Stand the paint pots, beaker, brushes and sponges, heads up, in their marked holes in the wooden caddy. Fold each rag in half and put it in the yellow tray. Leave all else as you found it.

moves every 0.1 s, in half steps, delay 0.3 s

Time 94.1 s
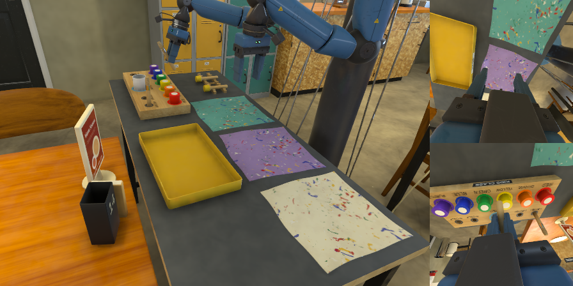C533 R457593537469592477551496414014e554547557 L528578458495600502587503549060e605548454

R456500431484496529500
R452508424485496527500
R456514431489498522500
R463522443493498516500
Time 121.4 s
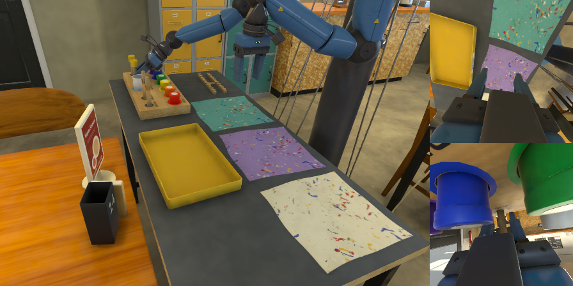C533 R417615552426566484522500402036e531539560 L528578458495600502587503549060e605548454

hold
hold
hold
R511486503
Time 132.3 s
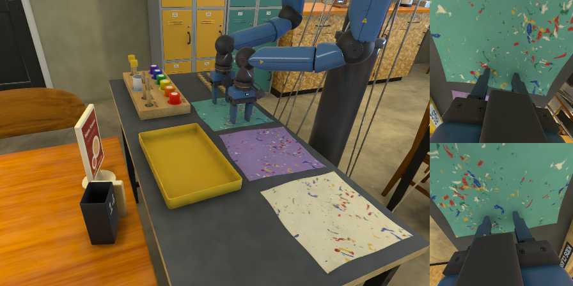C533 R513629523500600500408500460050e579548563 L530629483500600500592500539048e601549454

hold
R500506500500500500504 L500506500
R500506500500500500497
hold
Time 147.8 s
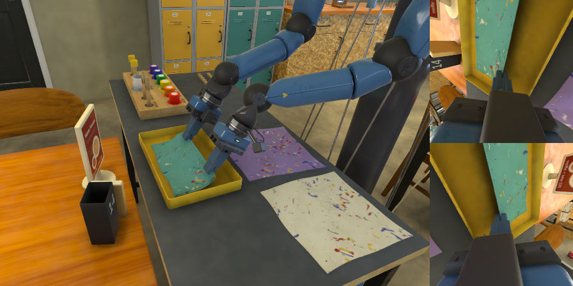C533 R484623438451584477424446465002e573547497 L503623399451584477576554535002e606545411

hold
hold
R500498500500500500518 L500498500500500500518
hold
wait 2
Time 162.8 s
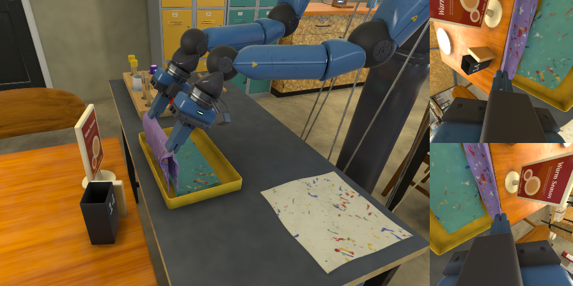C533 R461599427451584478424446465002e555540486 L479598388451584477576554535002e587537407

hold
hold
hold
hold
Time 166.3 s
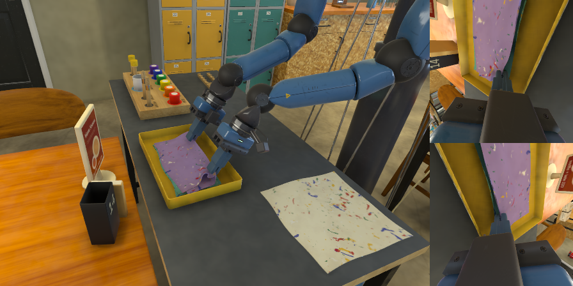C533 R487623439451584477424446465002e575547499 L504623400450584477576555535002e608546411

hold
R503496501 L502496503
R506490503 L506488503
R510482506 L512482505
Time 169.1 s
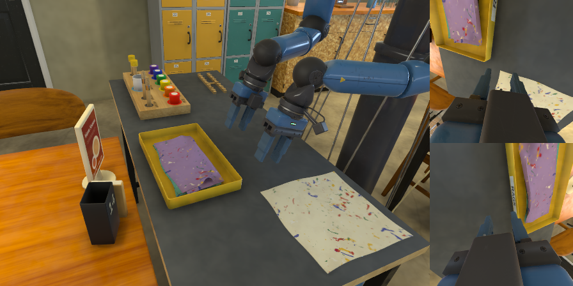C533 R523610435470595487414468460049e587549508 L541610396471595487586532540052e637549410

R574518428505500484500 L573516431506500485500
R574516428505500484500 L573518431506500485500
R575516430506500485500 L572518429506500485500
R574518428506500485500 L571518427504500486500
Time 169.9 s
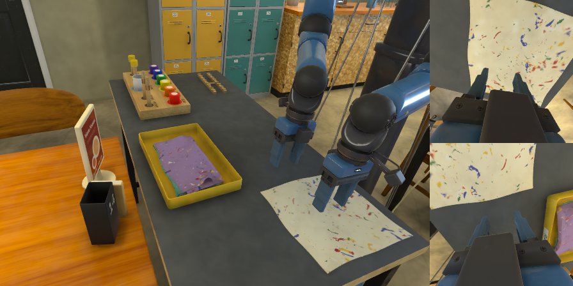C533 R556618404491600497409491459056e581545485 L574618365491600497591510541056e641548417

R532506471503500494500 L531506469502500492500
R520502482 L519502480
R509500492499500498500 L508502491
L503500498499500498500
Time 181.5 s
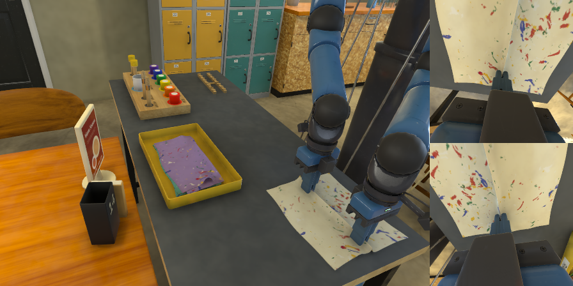C533 R569628392500600500409500459002e580537464 L587628352500600500591500541002e634549413

R493450499501500502500 L493450499
R487450498 L487448498499500503500
R482450496499500503500 L484450495
R476448495498500505500 L479450496498500504500
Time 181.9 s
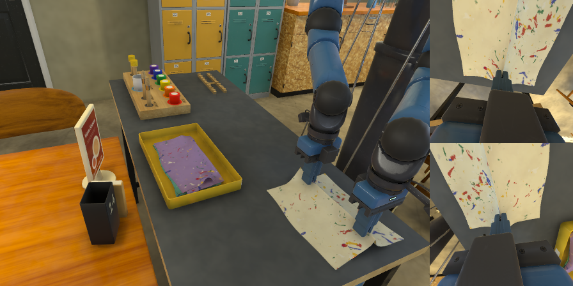C533 R568619391500600499409500459002e580539467 L585619352500600500591500541002e635549413

R472448495499500507500 L472448495497500506500
R470448496498500508500 L470448496498500508500
R470448496497500506500 L469448494498500508500
R467450498497500506500 L468448495497500506500
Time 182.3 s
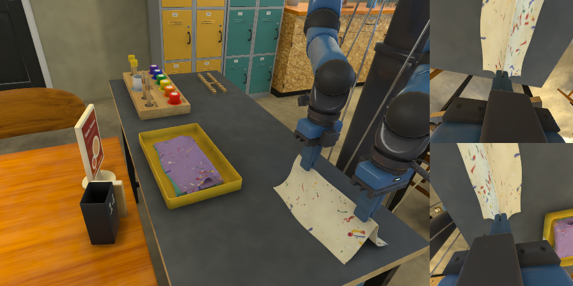C533 R563608391497600499409497459002e580540469 L581608351497600498591503541002e635549413

R465452499498500508500 L465450499497500506500
R462456506498500508500 L460456507498500508500
R455462514496500509500 L455462514496500509500
R449470527496500509500 L449470527496500509500
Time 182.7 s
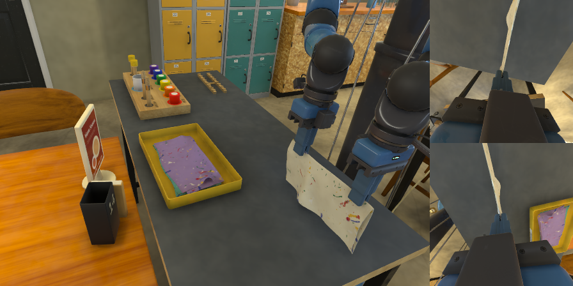C533 R556596390492600496409491460002e579540470 L574596350492600496591509541002e633549411

R441478538497498511500 L441478538496500509500
R435488548497498511500 L437488547496500509500
R434496554496500509500 L434494554496500509500
R433500556496500509500 L433498556497500511500
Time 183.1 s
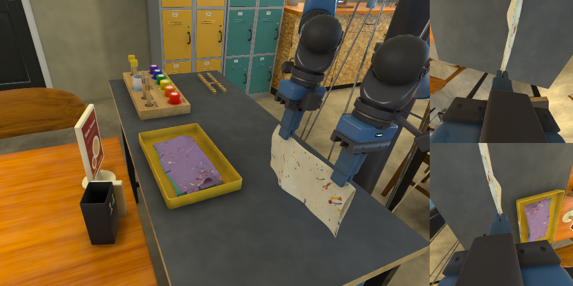C533 R545588394485599493410484460002e577541473 L563588354485599493590516540002e631549409

R433498556495500512500 L433500556495500512500
R432498555495500512500 L435500555495500512500
R432498555497500511500 L435498555497500511500
R433498556497500511500 L433498556496500509500
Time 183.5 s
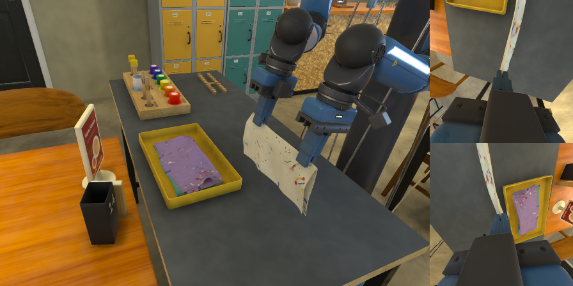C533 R530587406478597490412476460002e576544482 L548587366478597490588524540002e630549409

R433500556496500509500 L433498556496500509500
R432498555496500509500 L432498555497500511500
R432498555497500511500 L434500554497498511500
R431500548495500512500 L431500548496498509500
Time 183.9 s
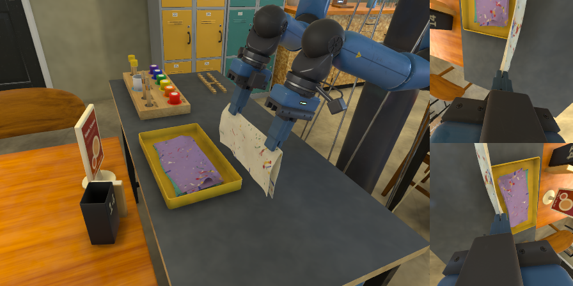C533 R516587418471595487414468460002e576546490 L534587379471595486586532539002e627548408

R429502540495500512500 L429500540496500509500
R431502528497500511500 L431502528497502511500
R434502517496500509500 L435506516496500509500
R435504507496500509500 L436506504496500509500
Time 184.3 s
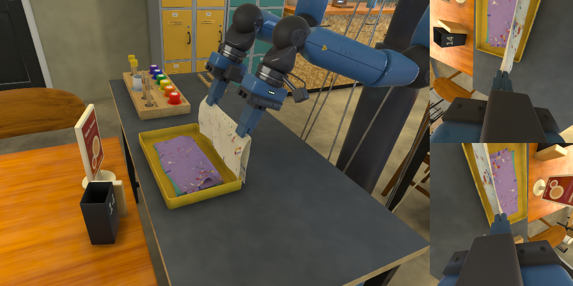C533 R500587430464592483417460461002e576547496 L518587390465592483583539539002e619548408

R436506500496500509500 L435506498496500509500
R437508494496500509500 L436506493496500509500
R438506492496500509500 L437508490496500509500
R441508490498500508500 L440508488496500509500
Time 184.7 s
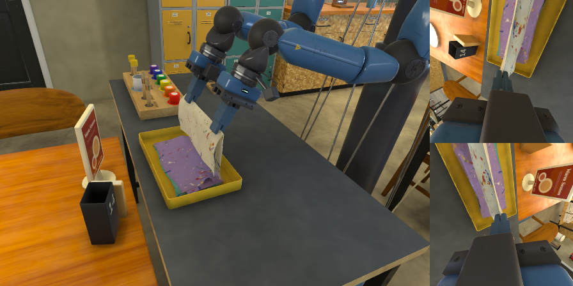C533 R485588433458589481420454462002e572546495 L503588393458589481581546537002e609546409

R443510489498500508500 L445510488498500508500
R455514489497500506500 L455514489498500505500
R466518492 L465518490498500504500
R475522493499500503500 L474522491
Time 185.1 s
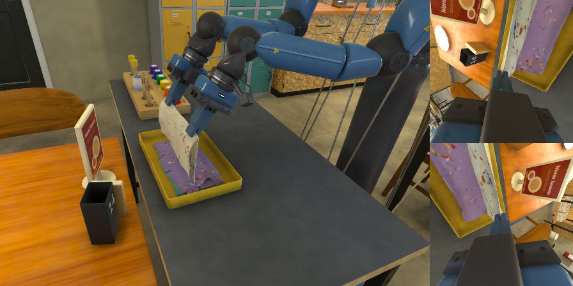C533 R471590431453586479423448463002e564544491 L490590392453585478578552536002e598542408

R483522494 L482524492
R488520495 L487520493
R491514496 L493514495
L496508498
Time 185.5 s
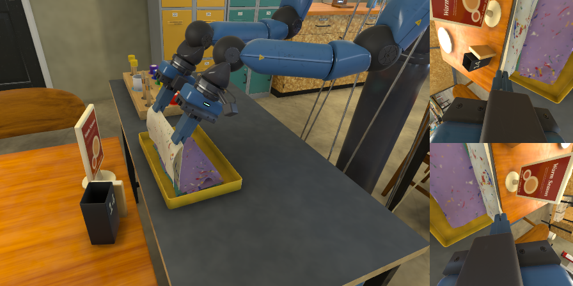C533 R464595429451584478424446464002e558542488 L482595389451584477576554535002e591539408

R500500500
hold
L503498501
R500500500
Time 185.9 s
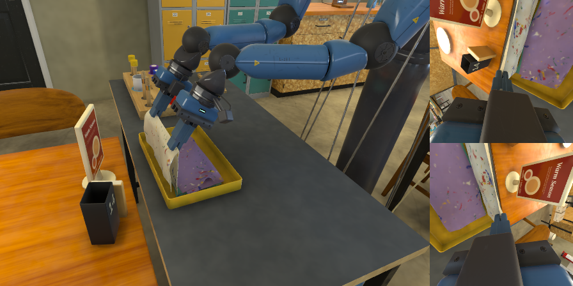C533 R462597428451584478424446464002e556540487 L480598389451584477576554535002e588537407

hold
hold
hold
hold
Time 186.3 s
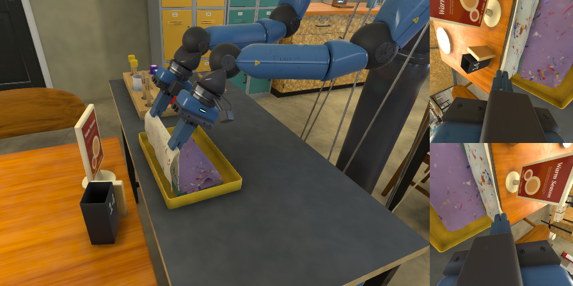C533 R462598428451584478424446464002e556540487 L481597389451584477576554535002e588537407

hold
hold
hold
hold
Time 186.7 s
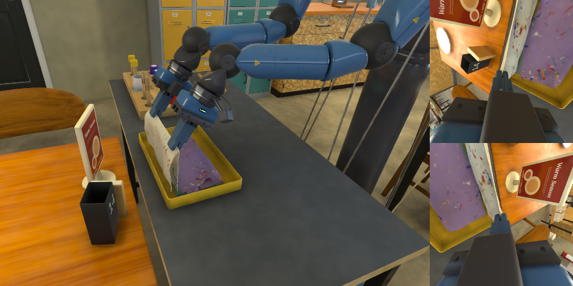C533 R462598428451584478424446464002e556540487 L480597389451584477576554535002e588537407

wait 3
R506504503 L505504502
R510510506 L509510504
R516516507498502501500 L516516507
R522522511 L522522511
R525524511 L525526511
R525524511 L525524511499500503500
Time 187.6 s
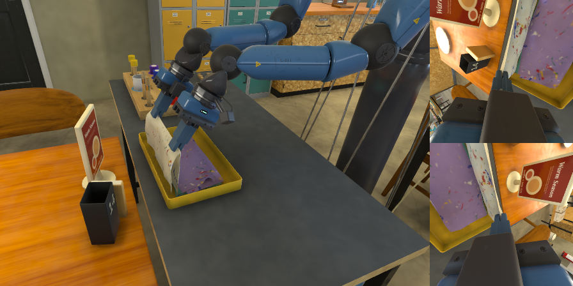C533 R463599428451584477424446464002e557541487 L481599389451584477576554535002e589538407

R525526511 L525524511
R525526511 L525526511
R525524511 L525526511
R525524511 L525526511
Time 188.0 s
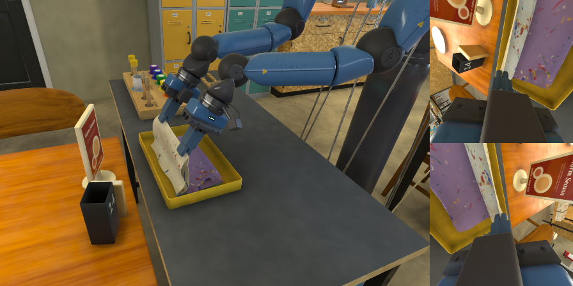C533 R468604431450584477424446465002e562543490 L486604391450584477576555535002e594540408

R525526511 L525524511
R526526513 L525524511
R526524513 L527524510
R525522511 L527524512
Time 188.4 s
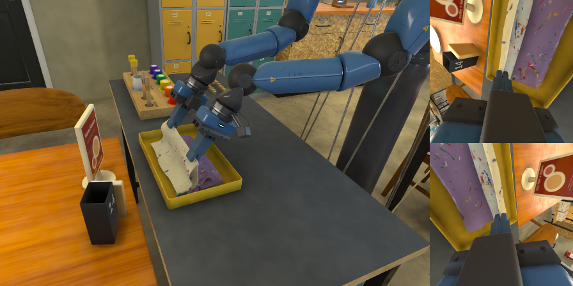C533 R473610433450584477424445465002e566545493 L492610394450584477576555535002e599542409

R525524511 L525524511
R525524511 L527524510
R527524512 L525524511
R525522511 L525522511
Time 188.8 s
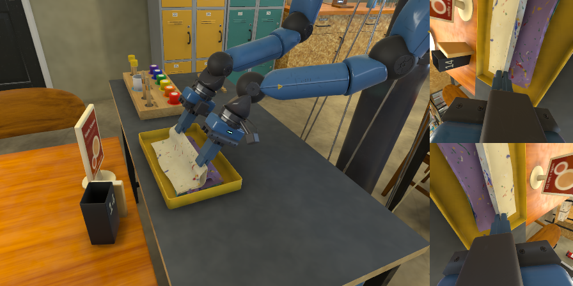C533 R479615436450584477424445465002e570546496 L497615397450584477576555535002e604544410

R519518510 L518516508
R513512507 L512510505
L506506503
hold
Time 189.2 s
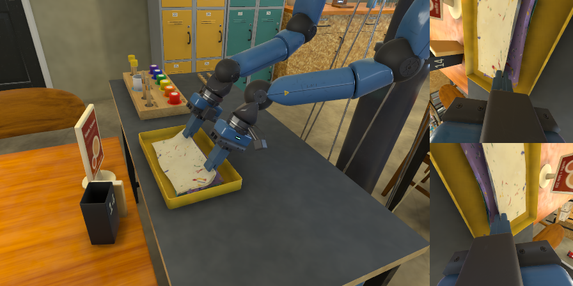C533 R485621438450584477424446465002e574547498 L503621399450584477576555535002e608545411

hold
hold
R500498500500500500518 L500500500500500500518
hold
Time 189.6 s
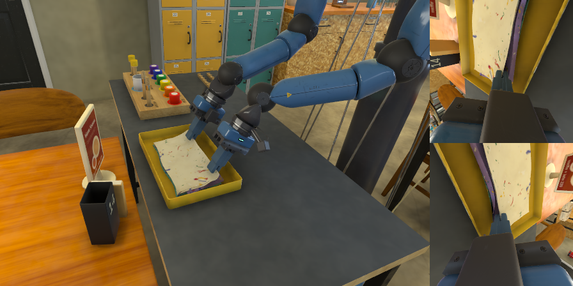C533 R486622439450584477424445465002e575547499 L505622400450584477576555535002e609546411

hold
hold
hold
hold
L503498501
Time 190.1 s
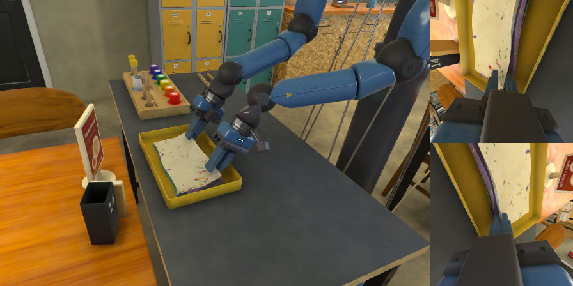C533 R486622439451584477424446465013e575547499 L504622400450584477576555535020e609546411

R505494502 L505492502
R509486504 L509486504
R513478507 L513478507
R516472507 L516474507
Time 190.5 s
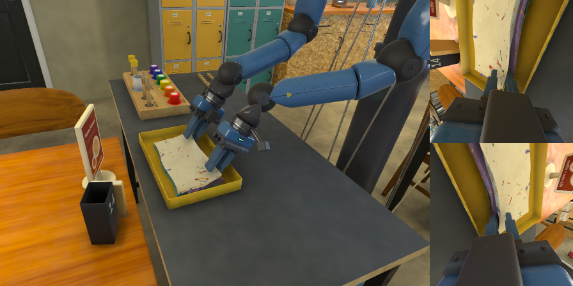C533 R486622439450584477424446465020e575547499 L505622400450584477576555535020e609546411

R518472508 L516472507
R516474507 L516472507
R516474507 L516474507
R517472506 L516474507
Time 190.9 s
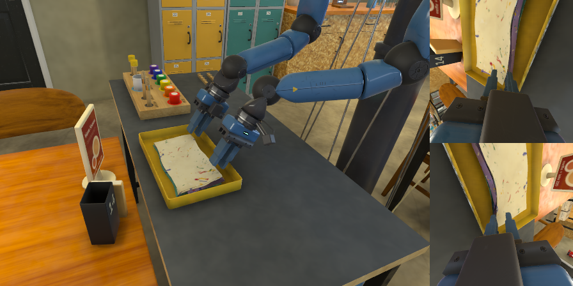C533 R490617441450584477424446465020e579548502 L508617401450584477576555535020e613547411

R517474506 L518474508499500498500
R518474508500500500540 L518474508501500497540
R522472511501500497540 L522474511502500496540
R529472516502500495540 L528472514502500496540
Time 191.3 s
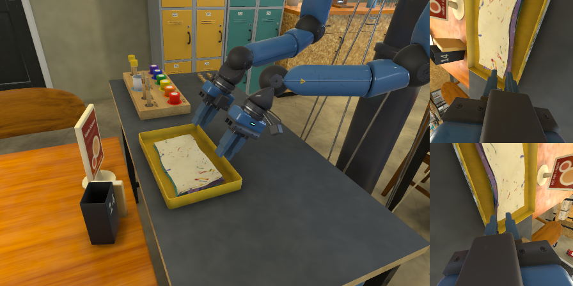C533 R493611442450584477424445465020e583549505 L512611403450584477576555535020e619548411

R540468519503500494540 L540466519503500494540
R552464523506500490540 L552462523503500489540
R562456529507500487540 L562456529505500488538
R568452531506500485540 L569452532507500487500
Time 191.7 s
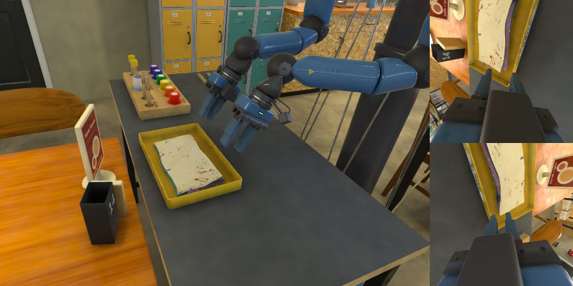C533 R499605445453585478422448465020e588549508 L517605406453586478578552536049e624548411

R568454531507500487540 L568454531506500485500
R561458527507500487538 L561458527506500485500
R550466523505500488500 L551466524505500488500
R538474518504500491500 L539474520504500491500
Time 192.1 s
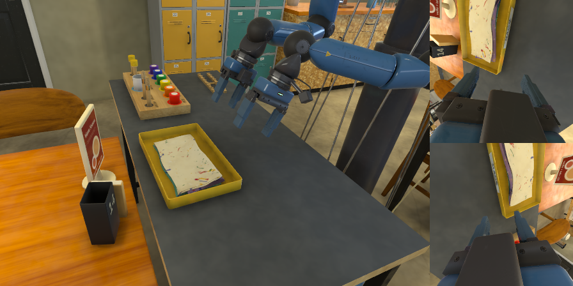C533 R513595451461590482418457463063e594548515 L531595412461590482582543538094e632549410

R526482513503500494500 L526482513503500494500
R518488508 L516488507502500496500
R509494504 L507494505
R503498501502500499500
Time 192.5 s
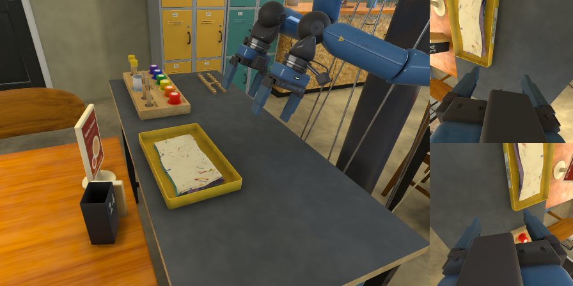C533 R523588456467593485415464461094e599547519 L542588417468593485585536539094e637549409

L500500500
hold
hold
hold
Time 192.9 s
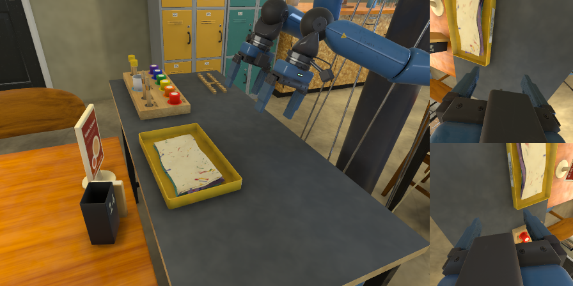C533 R525586457468594486415465461094e600547520 L543587418469594486585534539094e638548409

hold
hold
hold
hold
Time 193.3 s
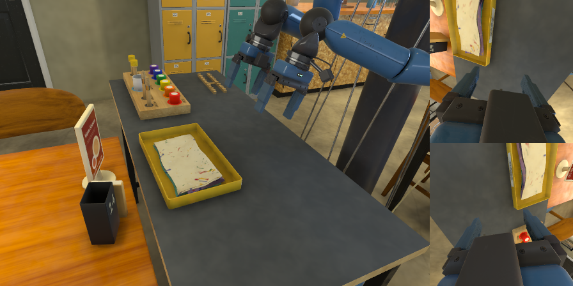C533 R525587457469594486415466461094e599547520 L543587418469594486585534539094e638548409

hold
hold
hold
hold
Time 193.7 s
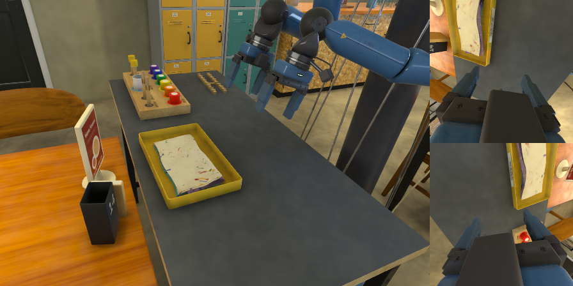C533 R525587457469594486415466461094e599547520 L543587418469594486585534539094e638548409

done
